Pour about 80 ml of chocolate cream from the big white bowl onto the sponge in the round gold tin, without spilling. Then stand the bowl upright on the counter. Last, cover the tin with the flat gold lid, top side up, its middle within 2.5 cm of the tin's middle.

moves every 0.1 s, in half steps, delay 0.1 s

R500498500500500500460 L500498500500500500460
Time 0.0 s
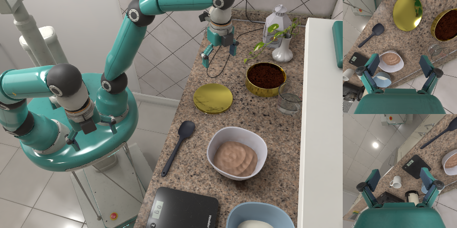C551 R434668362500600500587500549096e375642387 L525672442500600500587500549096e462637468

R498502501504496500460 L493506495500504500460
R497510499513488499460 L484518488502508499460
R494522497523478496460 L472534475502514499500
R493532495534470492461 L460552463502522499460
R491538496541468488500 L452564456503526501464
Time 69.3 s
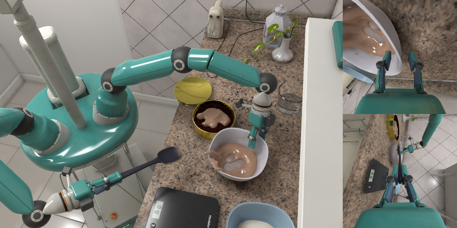C551 R441705351581523554520403513007e348650358 L558733398495593465575527561044e495673446

L500442516491498480500
L490436519492504477500
L468448521502522480500
L443468521515542487500
L430482519519550489500
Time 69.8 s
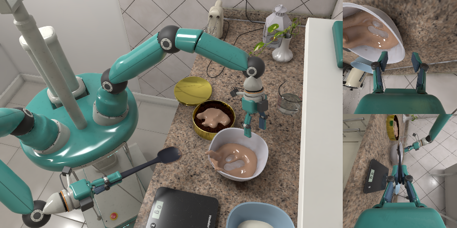C551 R440705351581523554520403513007e349650358 L554720403508592462584514552060e485657454

L429488520520552491500
L427492521520554491500
L427496521518554492500
L429504520517554493500
L429508520517554493500
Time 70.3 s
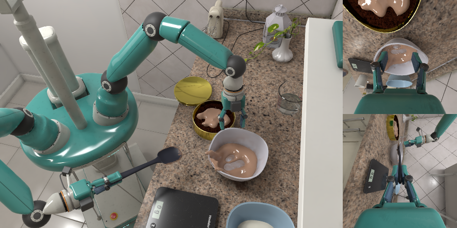C551 R441705351581523554520403513007e349650358 L534718408501597477600500505060e475646458

L430512519517554493500
L430516519515554494500
L430522519514554497500
L432524518514554497500
L437528518513554495500
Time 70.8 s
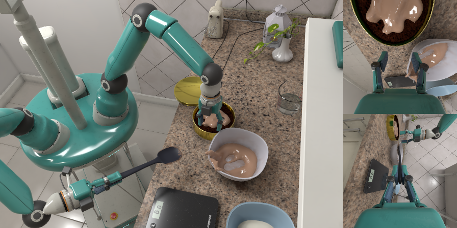C551 R441705351581523554520403513007e349650358 L514724413499600492589497454060e466639462

L441528518511550496500
L454522512509536499500
L470514508504524500500
L487506505502512499500
L495500503
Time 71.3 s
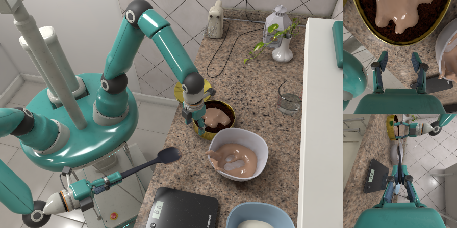C551 R441705351581523554520403513007e349650358 L502730416501600500566499425060e461637464

hold
hold
hold
hold
L501498502
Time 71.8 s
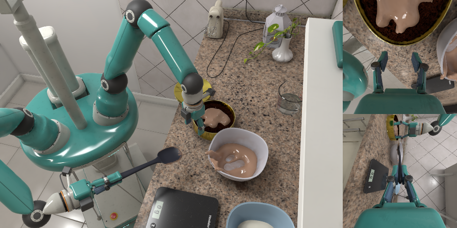C551 R441705351581523554520403513007e348650358 L502730416501600500566500425060e461636464

hold
L500498500
hold
hold
hold
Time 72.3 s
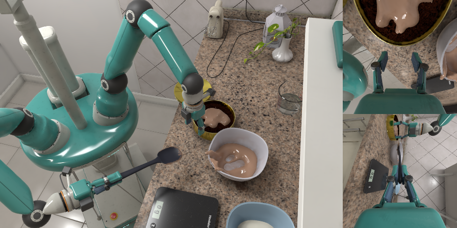C551 R441705351581523554520403513007e348650358 L502730416500600500566500425060e461637464

L500512500
L500528500
L500542500501500502500
L501550502
L507538508
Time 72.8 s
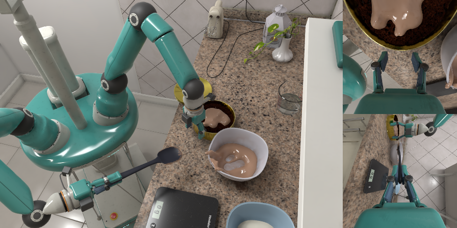C551 R441705351581523554520403513007e348650358 L502738416500600500566501425060e464638462

L512520514
L518506520
L524500521
L533498529
L542498538
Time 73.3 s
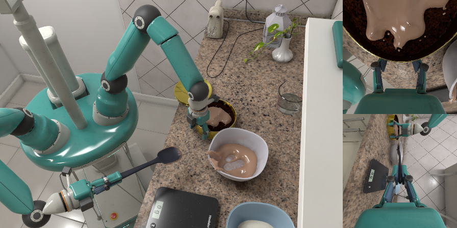C551 R440705351581523554520403513007e348650358 L507742420499600500566500425060e467640461

L552496546
L559496551
L563498554
L561498555
L560498553
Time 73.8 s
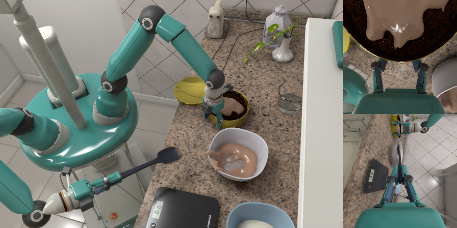C551 R440705351581523554520403513007e348650358 L522742433499600500566500425060e471643464

L563498554
L561498555
L561498555
L560498553
L562498552
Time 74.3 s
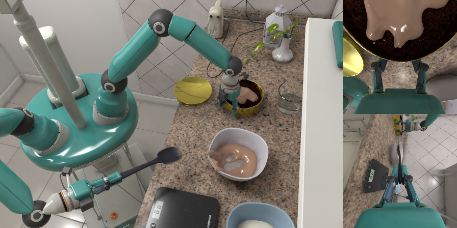C551 R440705351581523554520403513007e348650358 L539742448499600500566500425060e478649467

L563498554
L561500555
L560500553
L560498553
L556498549
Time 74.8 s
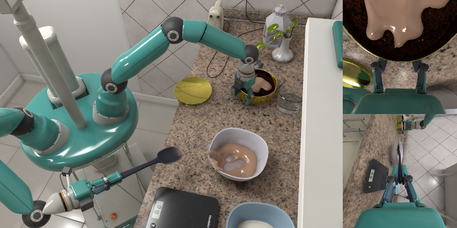C551 R440705351581523554520403513007e348650358 L556742463499600500566501425060e487659470

L550498543
L537498532
L524498521
L510498510
L504498502
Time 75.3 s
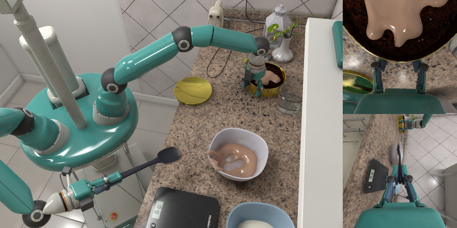C551 R441705351581523554520403513007e348650358 L566742472499600500566500425060e495671472

hold
hold
hold
hold
L491484492500500500484
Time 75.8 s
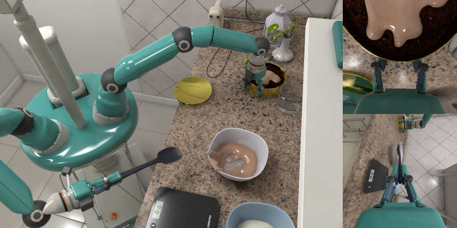C551 R440705351581523554520403513007e349650358 L566742472500600500566501425060e495671472

L478466482
L461450467
L448442454497502499500
L440442444494502501500
L436446437493502504500
